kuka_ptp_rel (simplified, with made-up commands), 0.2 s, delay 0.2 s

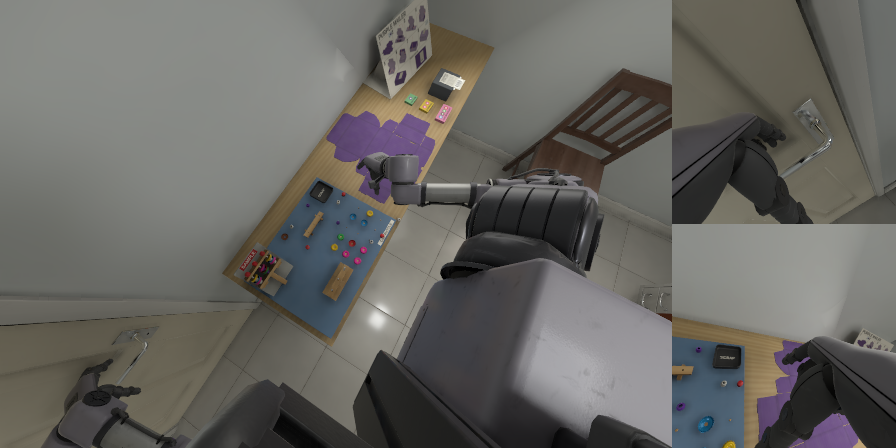R joints -40 45 117 1 -53 72, 302 -466 1067, 0 5 -100, 82 -57 -3, 72, tips 15 -12 123, 26 105 125, 5 44 75, -11 40 66, -27 38 60. L joints 21 19 73 22 -58 -7, 592 425 1068, 0 0 -100, -100 0 0, 96, tips 15 12 123, 26 -105 124, 5 -106 125, -16 -106 122, -40 -102 103. Torso joints 738. Base. Camera 187 -45 1822, 16 -27 -95, -86 -51 0

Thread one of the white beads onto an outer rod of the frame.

R: PTP_REL {A1 -2.23, A2 -6.47, A3 -0.74, A4 -7.60, A5 -2.04, A6 5.77}
R: GRIP(71.5)
